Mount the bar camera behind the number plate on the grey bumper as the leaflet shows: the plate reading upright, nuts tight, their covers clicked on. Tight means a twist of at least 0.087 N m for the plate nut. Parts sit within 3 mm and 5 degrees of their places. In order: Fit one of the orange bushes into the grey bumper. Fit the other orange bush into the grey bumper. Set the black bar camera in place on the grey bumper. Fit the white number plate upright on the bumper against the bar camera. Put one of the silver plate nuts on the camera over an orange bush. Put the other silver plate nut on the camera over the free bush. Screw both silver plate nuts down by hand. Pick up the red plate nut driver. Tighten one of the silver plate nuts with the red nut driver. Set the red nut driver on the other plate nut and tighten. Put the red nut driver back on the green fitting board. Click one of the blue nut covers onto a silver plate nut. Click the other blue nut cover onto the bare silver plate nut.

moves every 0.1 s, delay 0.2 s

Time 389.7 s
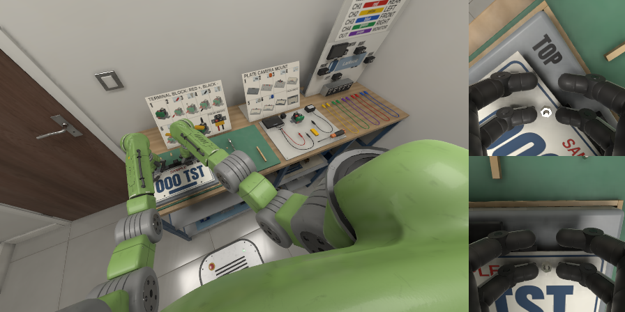C556 R446680361496600507588500547017t518483630i518516630m482516630r482483630e501603301 L403680340492600502524500597017t518517630i518484631m482483630r482517630e434625266

R498499491500440501500
R499499490500440501500
R501500490500440500500
R503500491500441500500
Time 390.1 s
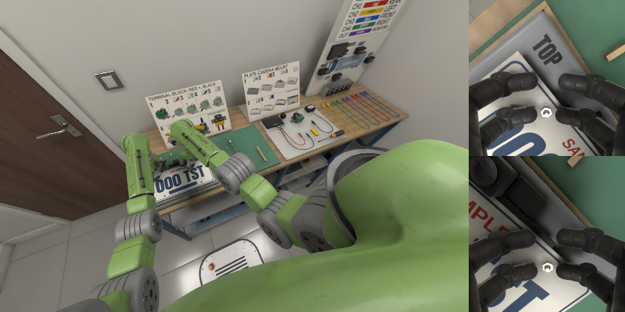C556 R444679358492600502525500597017t518483630i518516630m482516630r482483630e502605301 L403680340492600502524500597017t518517630i518484631m482483630r482517630e434625266

R504499492500441500500
R506499492500440501500
R507499493500440501500
R509500495500441500500
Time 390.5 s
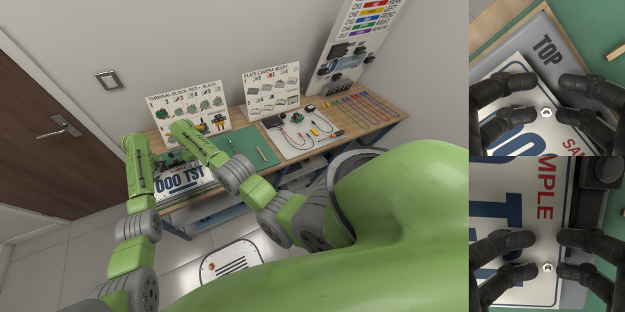C556 R445680354493600495444500583017t518483630i518516630m482516630r482483630e502607301 L403680340492600502524500597017t518517630i518484631m482483630r482517630e434625266

R509499497500441500500
R510499498500440500500
R510499500500440500500
R510500502500440500500
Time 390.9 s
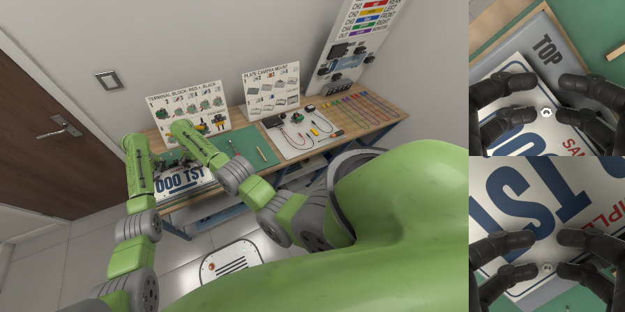C556 R448679352499600491401500513017t518483630i518516630m482516630r482483630e502610301 L403680340492600502524500597017t518517630i518484631m482483630r482517630e434625266

R508499504500441500500
R507499505500440500500
R506499506500440500500
R504500507501440500500
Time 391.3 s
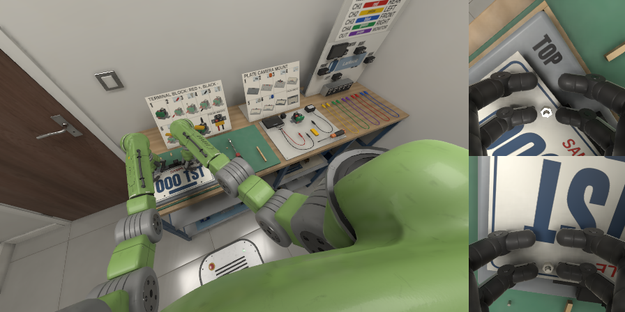C556 R452680353505600493425499434017t518483630i518516630m482516630r482483630e501612301 L403680340492600502524500597017t518517630i518484631m482483630r482517630e434625266

R502500508501441500500
R501499508501441500500
R499499507500441500500
R497499507500440500500
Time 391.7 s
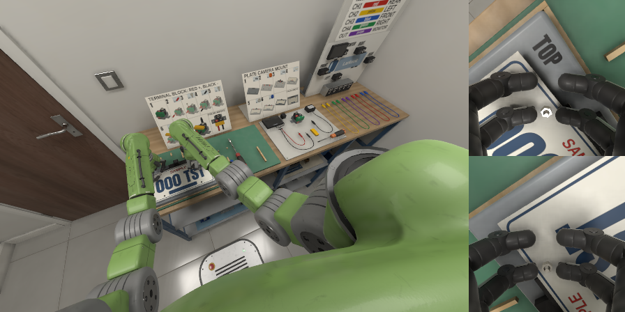C556 R453680357509600500500500400017t518483630i518516630m482516630r482483630e501616301 L403680340492600502524500597017t518517630i518484631m482483630r482517630e434625266

R495499506500440500500
R494500504501444501500t500503500i500498500m500498500r500502500
R497501502501464501500t500505500i500495500m500495500r500505500
R500503500
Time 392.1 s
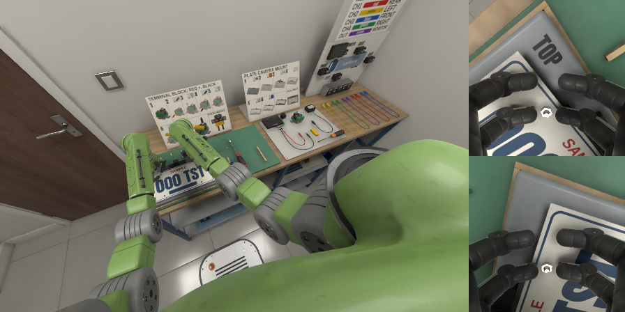C556 R452680360506600506575499434017t518483630i518516630m482516630r482483630e501619301 L403680340492600502524500597017t518517630i518484631m482483630r482517630e434625266

R501502499500498500500t500504500i500495500m500496500r500504500
R501502499i500495501m500496501r500504501
Rt500503501m500501501r500499501
Rt500503500i500495500
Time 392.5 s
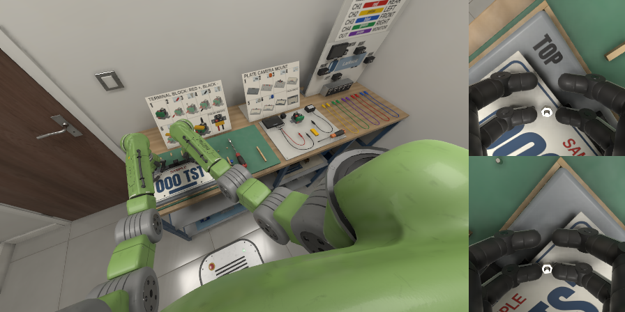C555 R450680361503600508592500461007t518488630i518512630m482512630r482488630e502620301 L403680341492600502524500597017t518517630i518484631m482483630r482517630e434625267

Rt500504500i500495499
R502502498500504500500t500504500
R505502497500524500500t500504500
R507502495500546499500t500500498i500497498m500498499r500502499
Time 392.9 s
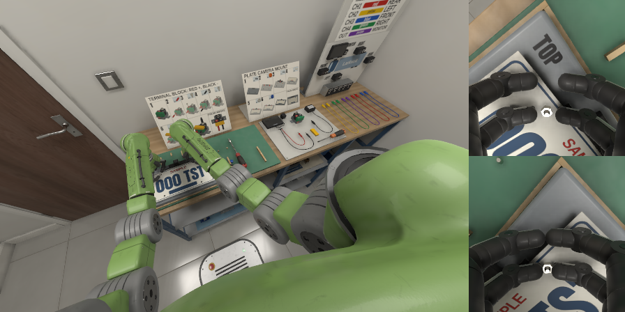C555 R450680362503600508592500461000t518492631i518506631m482512630r482488630e502620301 L403680341492600502524500597017t518517630i518484631m482483630r482517630e434625267

R508502492500558499500t500500498r500503499
R506502491500561499500t500501498i500495497m500497499r500504499
R505501490500561500500i500496498m500497500r500503500
R503501490500561499500
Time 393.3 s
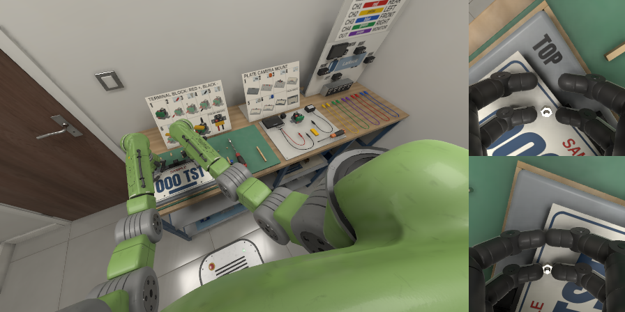C555 R452680360507600505561500421000t518492630i518506630m482511629r482489629e501618301 L403680341492600502524500597017t518517630i518484631m482483630r482517630e434625267

R502502490499561499500
R500502490499561499500
R498502490499561500500
R497502491500561500500
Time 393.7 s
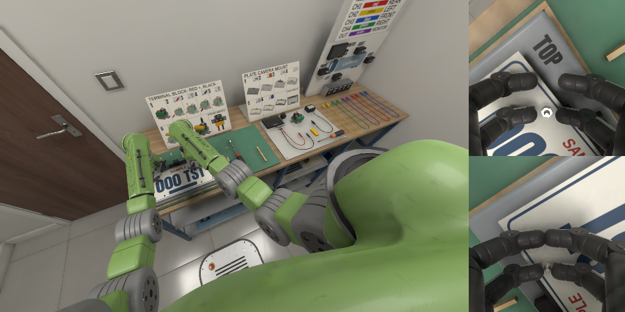C555 R453680356508600498481500402000t518492630i518505630m482511630r482489630e501614301 L403680341492600502524500597017t518517630i518484631m482483630r482517630e434625267

R496502492499561499500
R494502493499561499500
R493502496499561500500e499494503
R492502497499561500500e500497502
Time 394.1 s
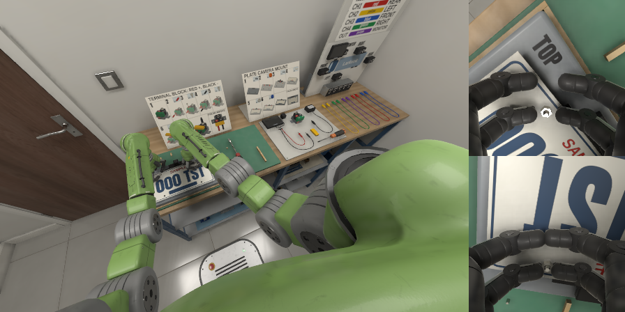C556 R451680353504600493414500450000t518492630i518505630m482511630r482489630e501610301 L403680341492600502524500597017t518517630i518484631m482483630r482517630e434625266

R493502499499561500500e500500502
R493502501499561500500t500501499e501502501
R494502503499561500500i500497498
R495502504499561500500
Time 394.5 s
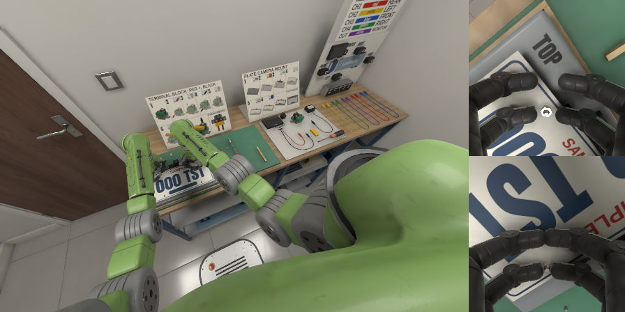C555 R447680353498600492405500531000t518492630i518505630m482511630r482489630e501609302 L403680341492600502524500597017t518517630i518484631m482483630r482517630e434625266

R496502505500561500500
R498502507500561500500i500498499
R500502507500561500500
R501502508500561500500
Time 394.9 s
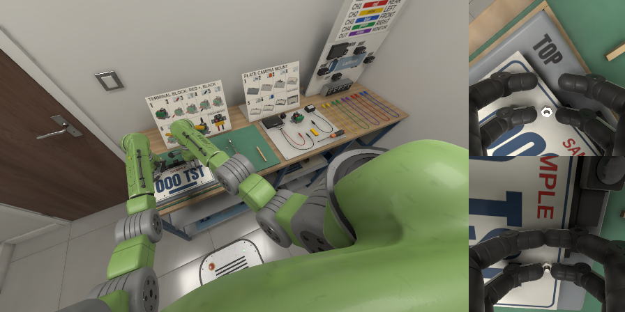C555 R444680355493600496461500592000t518492630i518505630m482511630r482489630e501607302 L403680341492600502524500597017t518517630i518484631m482483630r482517630e434625267

R503502507500561501500
R505502507500561501500
R508502505500561500500
R509502504500557499500
